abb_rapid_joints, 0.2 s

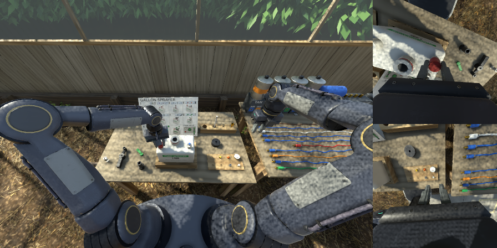R joints 17 15 6 92 -22 70 -4, 438 -356 307, 0 1 -100, 0 -100 -1, 22. L joints 17 33 39 111 -47 60 -117, 416 144 208, 0 0 -100, -25 97 0, 30. Torso joints 506. Base. Head 0 49. Camera 51 -1 798, 66 0 -75, 0 -100 0
T_ROB_R: MoveAbsJ [17.0,14.9,6.2,92.3,-22.3,70.3,-3.7], vmax, fine, tool0;
T_ROB_R: g_MoveTo 22.4;
T_ROB_L: MoveAbsJ [16.9,32.9,39.3,110.6,-46.5,60.5,-116.7], vmax, fine, tool0;
T_ROB_L: g_MoveTo 29.8;
Set_torso [506.5];
Set_base [0.0,0.0,0.0];
Set_head [0.0,48.8];

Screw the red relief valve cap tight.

T_ROB_L: MoveAbsJ [17.3,32.6,39.4,111.0,-46.6,59.6,-116.8], vmax, fine, tool0;
T_ROB_L: g_MoveTo 40.8;
Set_base [0.0,-0.1,0.0];
